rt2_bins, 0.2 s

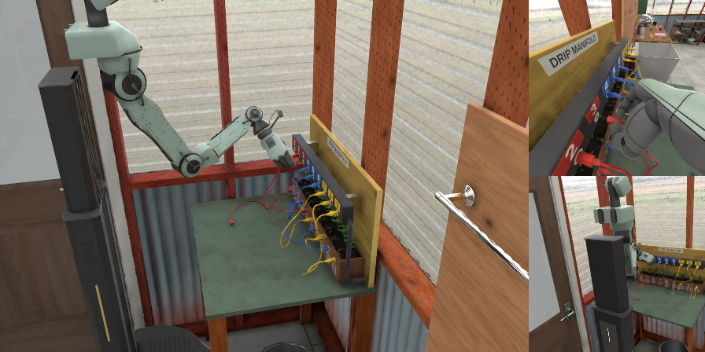R 689 120 261, 57 6 -82, -4 -99 -10, 1, tips 22 40 129, 25 66 131, 8 54 75, -14 53 67. Base. Camera 229 -1622 1121, 17 88 -45, 98 -20 -2

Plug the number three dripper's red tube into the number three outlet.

0 132 128 128 129 131 126 255 128 128 128 128 128 128 128 128 128 128 128 128 128 128 128
